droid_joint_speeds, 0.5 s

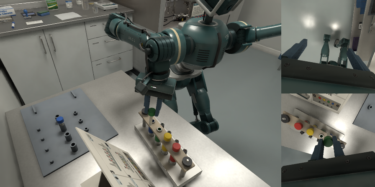R joints -15 119 23 90 114 -93 49, 416 -471 207, 5 -6 -100, -63 -78 1, 24. L joints 121 41 -79 100 -59 115 -112, 377 177 289, 0 0 -100, 0 -100 0, 110. Torso joints 258. Base. Camera 775 -654 606, -72 28 -63, 35 94 3

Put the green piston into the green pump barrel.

[-0.08, 0.06, 0.04, 0.12, 0.03, 0.12, 0.12, 1.00, 0.00, 0.00, 0.00, 0.00, 0.00, 0.00, 0.00, 0.00, 0.000, 0.000, 0.000, 0.000]
